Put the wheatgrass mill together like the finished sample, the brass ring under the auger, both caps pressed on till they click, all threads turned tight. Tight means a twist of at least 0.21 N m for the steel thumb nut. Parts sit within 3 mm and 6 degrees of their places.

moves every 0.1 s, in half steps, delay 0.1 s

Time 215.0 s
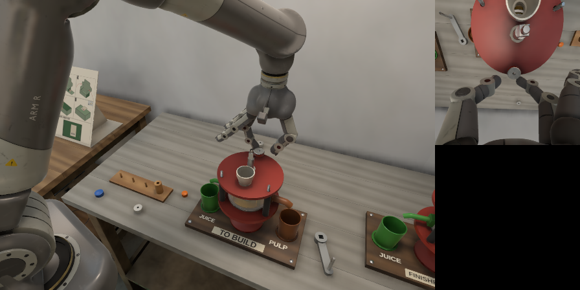C537 R528609390500600500410500543028t500474676i530622659m500526678r470623659e453504337

R452498486m500501500
R463498461
R474504444t500505499
R493508445t500509499
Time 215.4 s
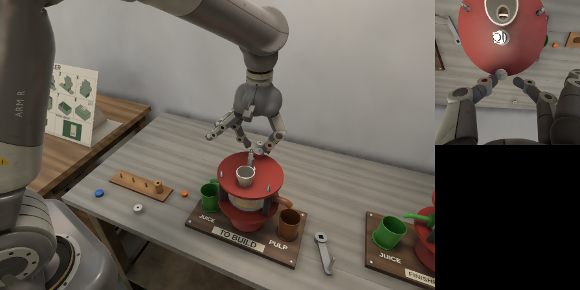C537 R520608386502600500409502542032t500467677i530622659m500523678r470623659e445500331

R524508467t500509499
R548502489t500504500
R547500513t500501500
R537500537t500499500
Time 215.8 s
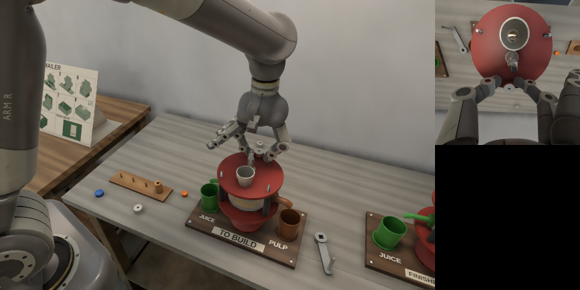C537 R524609380500600500410500543024t500476676i530622659m500523678r470623659e447501331

R526500556
R504502555t500499500m500485497
R475500534m500485497
R452498511m500495499
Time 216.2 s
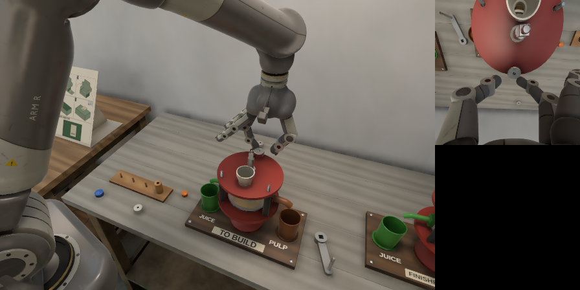C537 R528609390500600500410500543028t500475676i530622659m500526678r470623659e453504337

R452498486m500501500
R465500462m500503501
R476504442
R491510441t500508498
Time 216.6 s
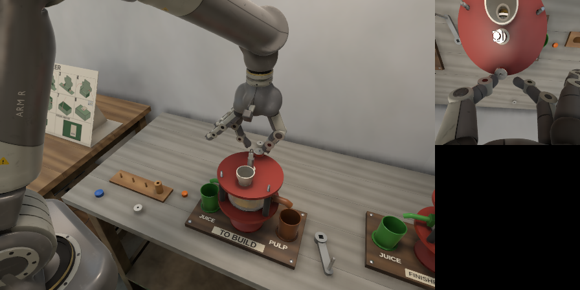C537 R521608388502600500409502542031t500468677i530622659m500522678r470623659e446500333

R523510463t500508498
R547504490t500503499
R548500514
R537500537t500499501
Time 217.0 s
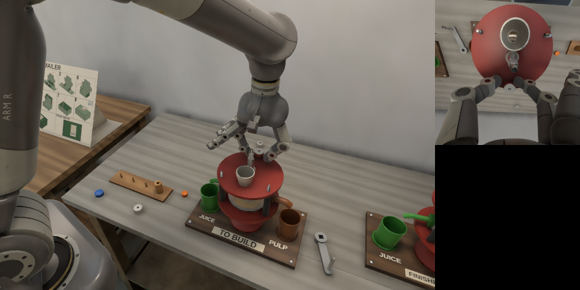C537 R524609380500600500410500543025t500476675i530622659m500523678r470623659e447501331

R524498555m500492498e520518534
R504500561m500484497
R487500535500494500500t500497500m500488497
R482498504501478501500m500498499
